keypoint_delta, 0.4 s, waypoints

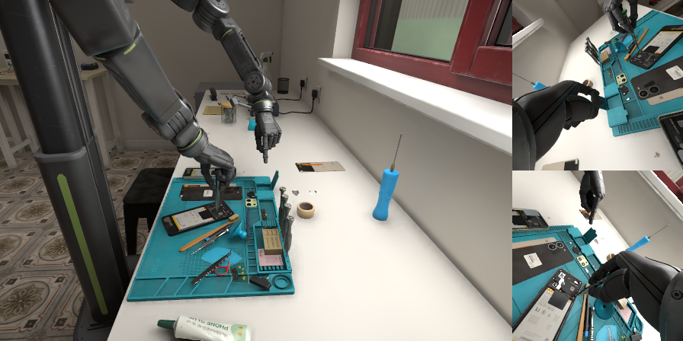R -83 330 572, -3 100 3, 90 2 43, 3, tips 12 31 104, 20 45 106, 5 47 105, -8 34 52, -18 34 47. L 26 338 781, -6 100 -1, -38 -1 92, 0, tips 28 -65 79, 24 -89 104, 5 -33 54, -8 -32 49, -18 -31 46. Base. Camera 1180, 1 45 89, 100 -2 0

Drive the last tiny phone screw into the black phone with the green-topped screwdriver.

R500493500505500501495500499t500503499i500498499m500499500r500500500l500500500 L500500500501500500501500500t500500500i500497498m500500500r500500500l500500500 B500500500
